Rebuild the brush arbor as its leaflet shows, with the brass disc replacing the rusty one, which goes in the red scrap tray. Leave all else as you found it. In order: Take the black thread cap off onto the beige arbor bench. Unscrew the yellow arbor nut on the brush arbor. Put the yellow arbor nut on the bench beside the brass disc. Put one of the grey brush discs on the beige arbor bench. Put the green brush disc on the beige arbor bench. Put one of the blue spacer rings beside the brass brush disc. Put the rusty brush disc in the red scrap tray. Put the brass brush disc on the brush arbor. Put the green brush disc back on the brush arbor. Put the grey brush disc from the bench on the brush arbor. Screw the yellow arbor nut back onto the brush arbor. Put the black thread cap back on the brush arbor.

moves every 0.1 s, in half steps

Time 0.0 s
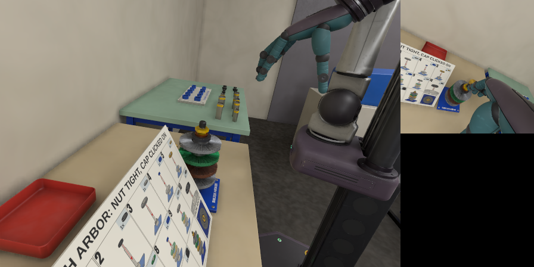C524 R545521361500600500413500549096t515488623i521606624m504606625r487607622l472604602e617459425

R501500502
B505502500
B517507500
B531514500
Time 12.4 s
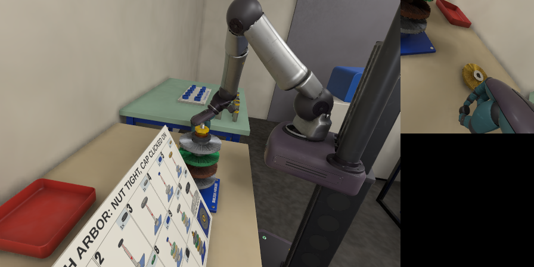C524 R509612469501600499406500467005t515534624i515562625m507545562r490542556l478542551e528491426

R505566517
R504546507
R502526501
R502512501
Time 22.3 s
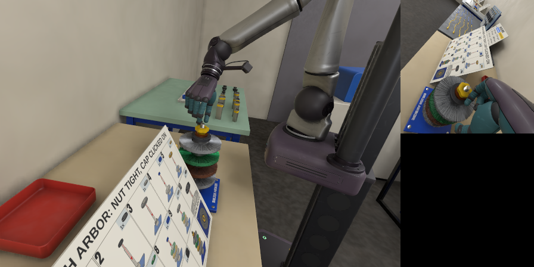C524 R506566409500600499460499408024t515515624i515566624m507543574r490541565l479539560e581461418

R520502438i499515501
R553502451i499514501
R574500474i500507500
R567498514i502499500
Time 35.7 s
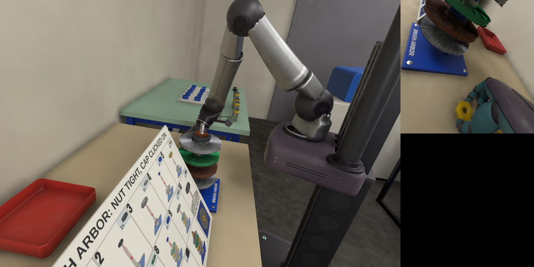C524 R503619442500600500429500429019t516523624i516569626m507545563r490543556l478541551e528491422

hold
Rt501514497i502484496
Rt500505499i500495499
R502498501t500499500i500501500
R502494501t500497500i500503500
R502480501t500495500i500505500
R502460499t500483500i501517500m500499505r500498504l500500503
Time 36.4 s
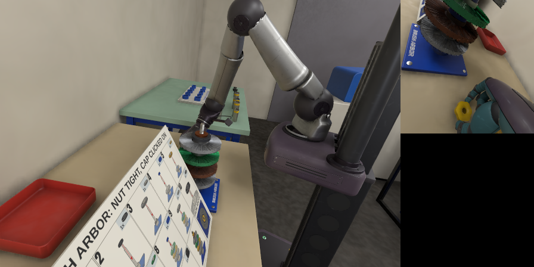C524 R503618442500600500429500429026t516518624i515574626m507545563r490543556l478541551e528491422

R501432498498500499500t499479500i500523500m500499506r500499504l500499503
R503406495495500497500i500518500m500500506r500498507l501498506e563436482
R504384491492500494500t500492500m499500506r500500504l500499503e581426477
R504372484491500492500t500498500i500501499m499500505r500500504e594424473
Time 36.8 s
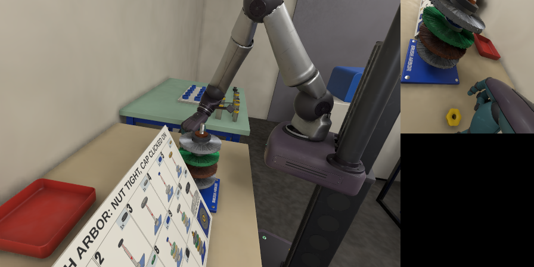C524 R503603441502600498429499429055t515499624i515595626m506544571r490541562l478540556e537482420

R505366474491500490500m500499504r500500502l500500502e605424476
R507366465491500490500r500500502e612428478
R508370454491500490500m500500501e618436483
R509374445491500490500m500500501r500499501l500500502e619444488
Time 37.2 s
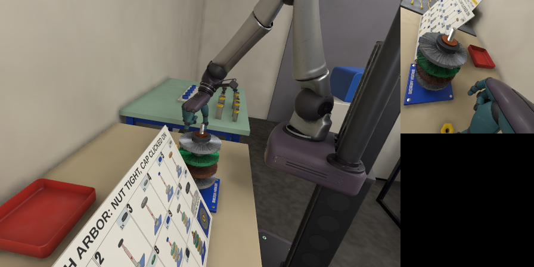C524 R504583435507600493429500429055t515499624i515594625m506543574r490541565l478540558e555470416

R511378437489500491500r500499501
R512384428489500491500
R514390417489500491500r500500501l501499501
R515398408491500490500
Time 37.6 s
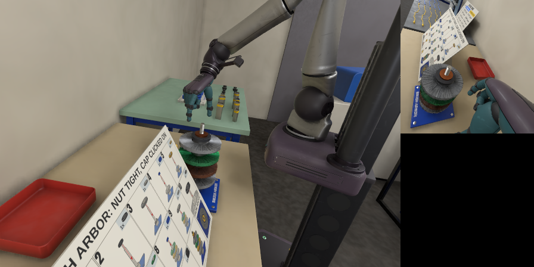C524 R505564423512599487429499429055t515499624i515594625m506543574r490540566l479539560e575462416

R515408400489498491500
R516418396489498491500
R515438400491500492500
R515460408491500492500
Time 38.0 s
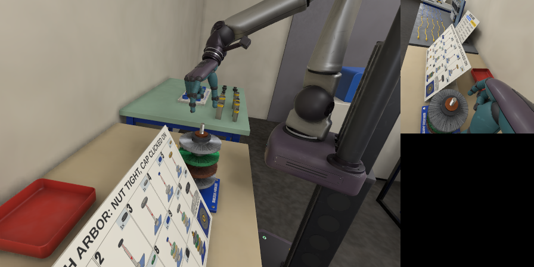C524 R507552407517597483430499429055t515499624i515594625m506543574r490540566l479539560e589459421

R513486430
R509506452494500495500
R507512473
hold
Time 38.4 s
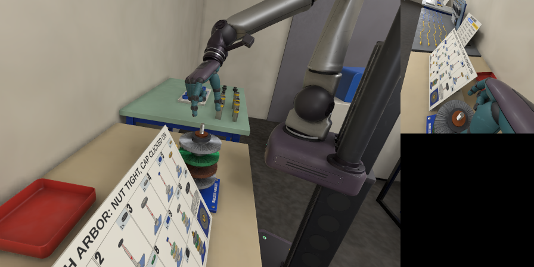C524 R508552398519596480430499429055t515499624i515594625m506543574r490540566l479539560e591459422

hold
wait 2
Rt500499500i500502500m500500501
Rt500490499i501512497m499505512r500499505l500500501
Rt500478493i503524490m498525533r498509529l501499513
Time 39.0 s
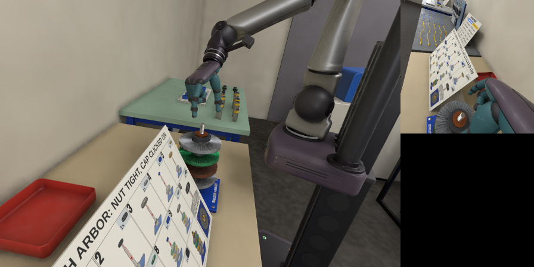C524 R509553398519596480430499429059t515497624i516598625m506544577r490540567l479539560e591459422

Rt500471486i505530484m497565538r496543547l497520540
Rt501474483m499578521r494581535l492562539
Rt500484487i503514490m500559502r496575513l487584511
Rm501527494r502551491l493564488
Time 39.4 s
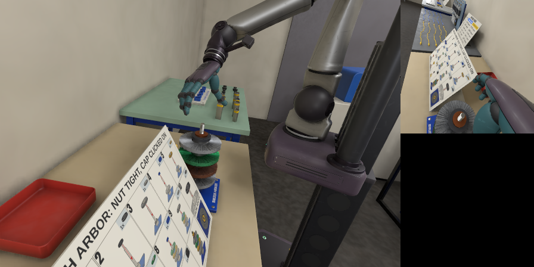C524 R509553398519596480430499429096t516465608i520627609m504619613r485610614l471593605e591459422

Rm500511495r503521491l499528483
Rr503509495l502507492
R502506501t500505505i500495505m500498503r501497503l502502498
R502522501r500495504
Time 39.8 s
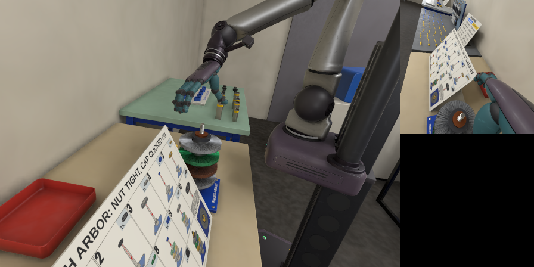C524 R509553398519596480430499429096t515464607i521629607m504629609r488629606l471621589e591459422

R502542501i500495504
R502560501t500502501i500498501m500499500
R502572501t500506503i500496502m500498500e447510459
R503578503t500501500i500499500m500499500e439514455
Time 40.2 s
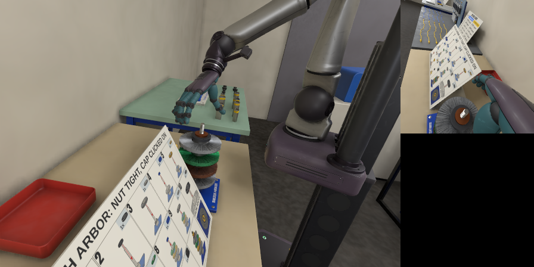C524 R509561398519596480430499429096t515469611i521624612m504625612r488625609l471621589e585460418

R501578504t500505503i500496502m500497502
R503576503t500509505i500494503m500496502
R502568501t500512506i500493504m500496502
R502556501t500509505
